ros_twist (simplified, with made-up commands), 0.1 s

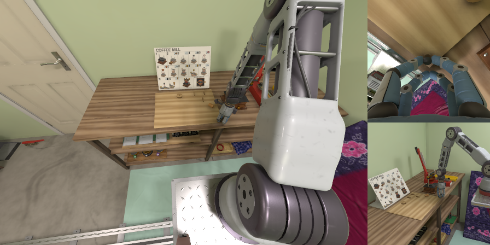R 651 -122 25, 0 -1 -100, 71 -71 0, 12, tips 18 -16 146, 18 12 146, -18 7 146, -18 -4 146. Base. Head -6 54. Camera 195 183 672, 58 -6 -81, -10 -99 0

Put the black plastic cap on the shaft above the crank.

twist: {linear: {x: 0.000, y: 0.000, z: 0.060}, angular: {x: 0.00, y: 0.00, z: 0.00}}
gripper: {position: 0.000}
thumb: {thumb_x: 0.000, thumb_y: 0.000, thumb_z: 0.000}
index: {index_x: 0.000, index_y: 0.000, index_z: 0.000}
middle: {middle_x: 0.000, middle_y: 0.000, middle_z: 0.000}
ring: {ring_x: 0.000, ring_y: 0.000, ring_z: 0.000}
cmd_vel: {linear: {x: 0.000, y: 0.000}, angular: {z: 0.00}}
head: {pan: 0.00, tilt: 0.00}
